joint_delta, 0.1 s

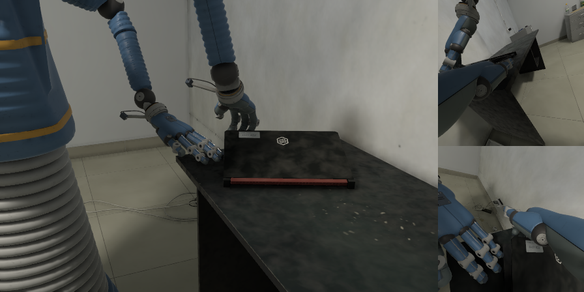R joints 104 -7 7 86 -57 21 27, 694 -41 759, -6 5 -100, 75 66 -1, 0, tips 106 152 127, 41 111 158, 9 115 167, -23 110 162. L joints 73 30 44 92 -71 20 -26, 535 46 646, 6 -30 -95, -51 81 -29, 43, tips 93 -165 118, 46 -224 160, 8 -245 162, -30 -232 154. Torso joints 350. Camera 131 -1321 1279, 35 86 -36, 93 -38 0

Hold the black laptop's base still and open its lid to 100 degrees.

R560517502560492504498500t500500500i500500500m500500500r500497497 L515480491485541438517499t500499500i500496494m500500500r496519518
